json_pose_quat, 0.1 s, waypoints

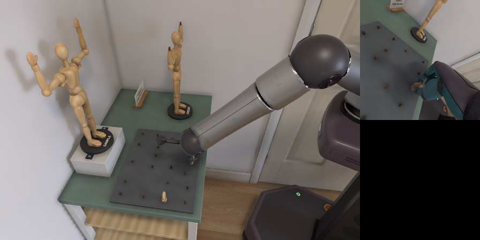R 502 264 43, 0 0 -100, 42 -91 0, 0, tips 15 35 125, 16 56 126, 6 44 72, -10 40 63, -21 39 57. Camera 218 763 745, 41 -62 -67, -84 -55 -1
{"arm": {"position": [0.502, 0.264, 0.043], "rotation": [0.002, 0.977, 0.213, 0.000], "gripper": 0.000, "thumb": [0.015, 0.035, 0.125], "index": [0.016, 0.056, 0.126], "middle": [0.006, 0.044, 0.072], "ring": [-0.010, 0.040, 0.063], "little": [-0.021, 0.039, 0.057]}}

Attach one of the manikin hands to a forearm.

{"arm": {"position": [0.502, 0.264, 0.044], "thumb": [0.016, 0.042, 0.123], "index": [0.017, 0.051, 0.124], "middle": [0.006, 0.044, 0.069], "ring": [-0.010, 0.040, 0.060], "little": [-0.020, 0.039, 0.056]}}
